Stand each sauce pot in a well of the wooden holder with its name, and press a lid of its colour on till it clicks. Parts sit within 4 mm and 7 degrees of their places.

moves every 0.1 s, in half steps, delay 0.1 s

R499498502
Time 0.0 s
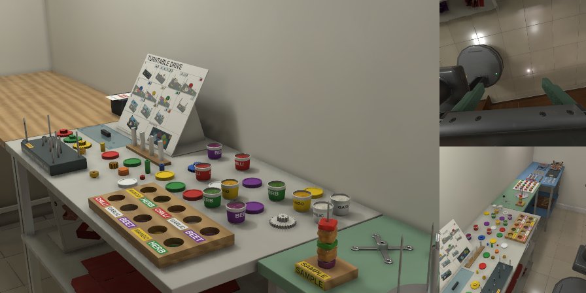C518 R391602433500600500545500411110e332516499

B503500500
B512500500
B525499500
B538499500
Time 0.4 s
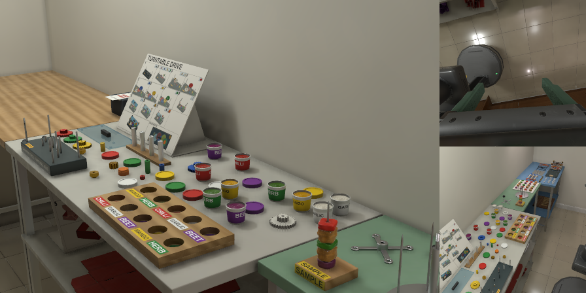C518 R393602434500600500545500411110e334516500

B548499499
R502500504 B556499499
B562498499
B565498500
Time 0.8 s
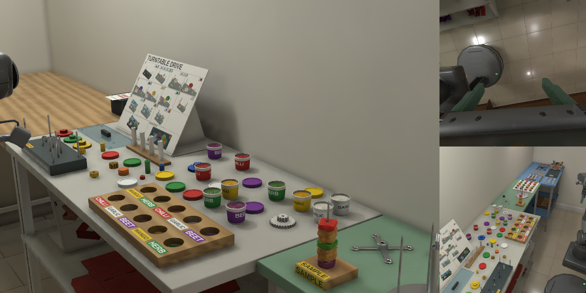C518 R413602443500600500545500411110e351516508

B565498500
B562499500
B558499499
B551499499
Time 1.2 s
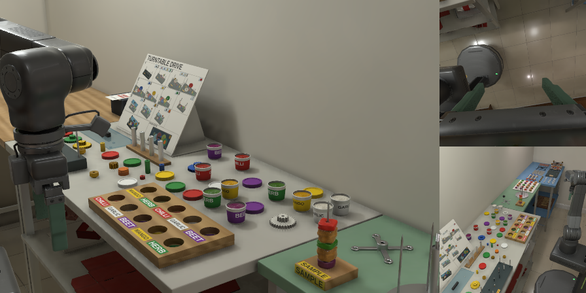C518 R438602455500600500545500411110e376516520

B543499500
B532499500
B519499500
B507500500
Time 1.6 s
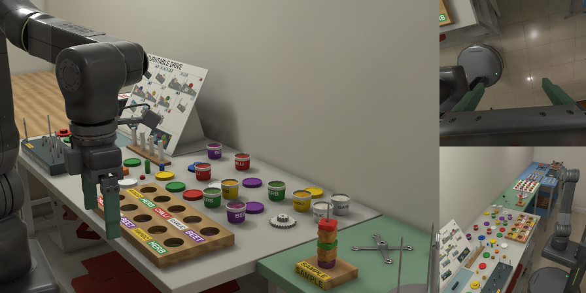C518 R454602462500600500545500411110e393516528

hold
hold
hold
hold
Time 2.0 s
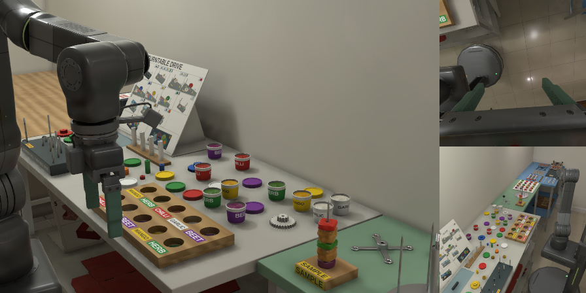C518 R453602463500600500545500411110e395516529

hold
hold
R508498525500500500460
R519498549500500500460
R530498574500500500460
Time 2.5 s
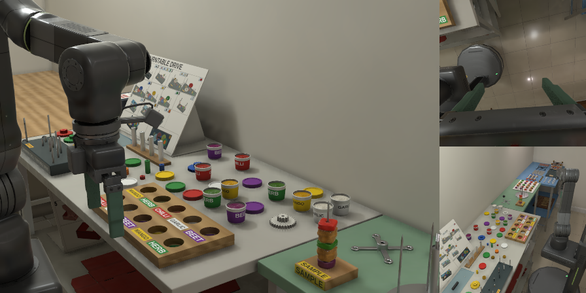C518 R454602464500600500545500411110e395516530

R538500592500498500500
R542500603
R545500605500498500479
R545498605
